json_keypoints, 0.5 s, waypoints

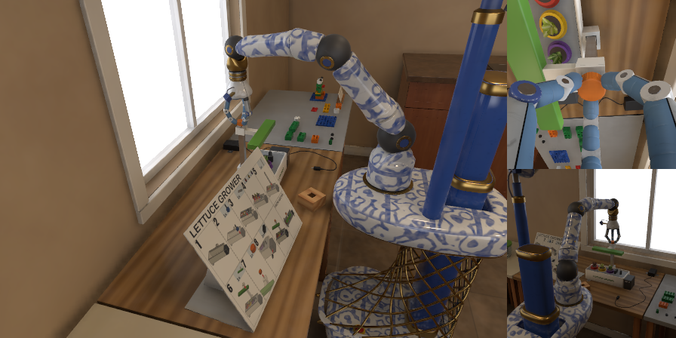R 581 -21 266, 0 -1 -100, 83 -56 1, 23, tips 0 -19 146, 17 10 146, -18 9 147. Base. Camera 168 1067 757, 28 -81 -52, -95 -30 -4
{"arm": {"points": [581.2, -19.1, 385.6, 563.4, -8.4, 265.4, 599.1, -32.8, 265.7], "thumb": [0.0, -19.2, 146.5], "index": [17.1, 9.9, 145.8], "middle": [-17.6, 9.2, 146.5]}, "base": [0.0, 0.0, 0.000]}

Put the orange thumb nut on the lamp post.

{"arm": {"points": [581.4, -19.6, 386.1, 582.9, -7.3, 265.9, 580.1, -35.3, 266.3], "thumb": [0.0, 1.4, 136.1], "index": [-7.2, -2.9, 130.8], "middle": [8.4, -6.7, 129.3]}, "base": [0.0, -0.1, 0.000]}
